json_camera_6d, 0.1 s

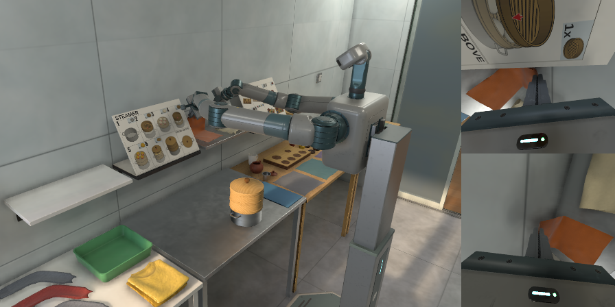R -153 -256 2141, -72 44 54, 49 87 -6, 2. L -227 -220 2059, -29 22 93, -48 -87 6, 2. Base. Camera 1126, 1 -92 -40
{"right": {"position": [-0.153, -0.256, 2.141], "rotation": [0.498, -0.217, 0.840, 0.485, 0.872, -0.062], "gripper": 0.002}, "left": {"position": [-0.227, -0.220, 2.059], "rotation": [-0.825, 0.434, -0.363, -0.485, -0.873, 0.058], "gripper": 0.002}, "base": [0.000, 0.000, 0.000]}

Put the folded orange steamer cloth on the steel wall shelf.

{"right": {"position": [-0.140, -0.242, 2.135], "rotation": [0.490, -0.218, 0.844, 0.490, 0.869, -0.060], "gripper": 0.000}, "left": {"position": [-0.213, -0.206, 2.053], "rotation": [-0.818, 0.439, -0.371, -0.494, -0.867, 0.065], "gripper": 0.000}, "base": [0.000, 0.000, 0.000]}
